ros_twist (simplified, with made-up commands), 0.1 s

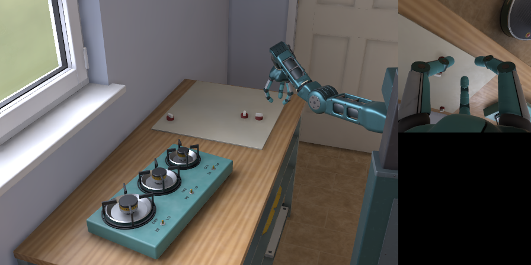R 543 414 145, 0 0 -100, -99 13 0, 47, tips 0 -32 152, 27 16 152, -27 16 152. Base. Camera -1284 346 1004, 85 19 -49, 22 -98 -1

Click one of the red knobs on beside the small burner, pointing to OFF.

twist: {linear: {x: 0.000, y: 0.000, z: 0.000}, angular: {x: 0.00, y: 0.00, z: 0.00}}
gripper: {position: 0.047}
thumb: {thumb_x: 0.000, thumb_y: 0.000, thumb_z: 0.000}
index: {index_x: 0.000, index_y: 0.000, index_z: 0.000}
middle: {middle_x: 0.000, middle_y: 0.000, middle_z: 0.000}
cmd_vel: {linear: {x: 0.269, y: 0.004}, angular: {z: 0.35}}
